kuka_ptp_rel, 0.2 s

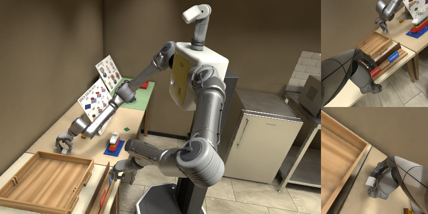R joints 41 15 -63 47 7 -55 91, 730 -185 21, -1 0 -100, 88 -48 -1, 41, tips 14 22 134, 25 79 135, 7 80 135, -11 43 71. L joints 46 71 -85 125 -162 41 -113, 422 238 163, 0 0 -100, -88 48 0, 58, tips 12 -14 134, 25 -87 136, 6 -88 135, -11 -44 71. Torso joints 929. Base. Camera 533 930 951, -29 -83 -48, -95 28 11

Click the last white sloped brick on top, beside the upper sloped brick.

R: PTP_REL {A1 -0.01, A2 -0.50, A3 -0.18, A4 -1.14, A5 -0.19, A6 0.72, A7 0.25}
R: GRIP(24.6)
R: SET_thumb({thumb_x 0.1, thumb_y 4.8, thumb_z 0.5})
R: SET_index({index_x 0.0, index_y -6.3, index_z 0.0})
R: SET_middle({middle_x 0.0, middle_y -6.9, middle_z 0.0})
